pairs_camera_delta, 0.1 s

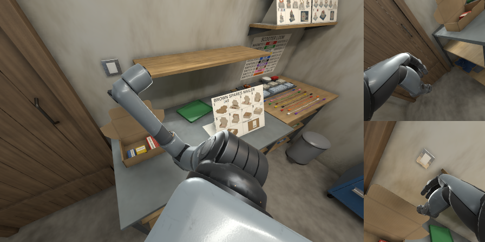R -227 -124 586, -16 48 86, -40 -83 38, 30, tips 17 24 124, 26 70 124, 6 70 124, -13 40 67. L -499 420 245, -4 62 78, 30 75 -59, 30, tips 17 -23 124, 26 -70 124, 6 -70 125, -13 -40 66. Base. Head -59 42. Camera 1433, 0 -74 -67

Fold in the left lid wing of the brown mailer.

R: position x=-23 y=+8 z=-8 rotation rx=-0.5 ry=-1.5 rz=-1.5 grip=+1 thumb thumb_x=+0 thumb_y=-1 thumb_z=-1 index index_x=+0 index_y=+0 index_z=+0 middle middle_x=+0 middle_y=+0 middle_z=+0 ring ring_x=+0 ring_y=+0 ring_z=+0 | L: position x=+1 y=-1 z=+1 grip=+1 thumb thumb_x=+0 thumb_y=+1 thumb_z=+0 index index_x=+0 index_y=+1 index_z=+0 middle middle_x=+0 middle_y=+0 middle_z=+0 ring ring_x=+0 ring_y=+0 ring_z=+0 | base forward=+0 left=+0 turn_left=-2.0
